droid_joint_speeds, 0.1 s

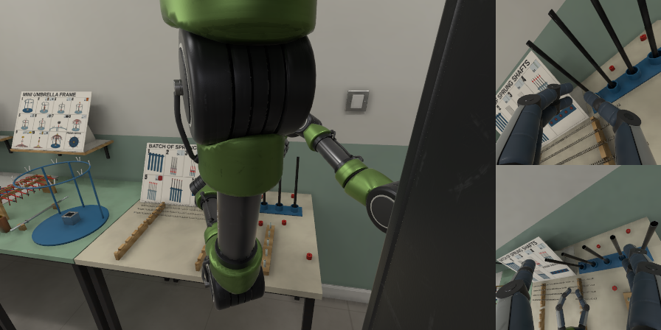R joints -37 41 71 33 -39 112, 718 284 1063, 68 33 -65, -1 -89 -46, 126, tips 0 -75 146, 12 74 147, -12 74 147. L joints 31 7 94 41 -77 -2, 653 417 890, 96 9 -27, -14 -67 -72, 15, tips 0 17 146, 12 -16 147, -12 -16 146. Torso joints 598. Base. Camera -180 155 1364, 89 21 -40, 22 -97 -2

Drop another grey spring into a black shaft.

[0.00, 0.00, 0.00, 0.00, 0.00, 0.00, 0.00, 0.000, 0.000, 0.000, 0.000, 0.000, 0.000, 0.000, 0.000, 0.000, -0.13, -0.01, -0.01, -0.90, -0.50, -0.39, 0.88, 0.000, 0.000, 0.000, 0.000, 0.000, 0.000, 0.000, 0.000, 0.000, 0.000, 0.000, 0.000, 0.00]
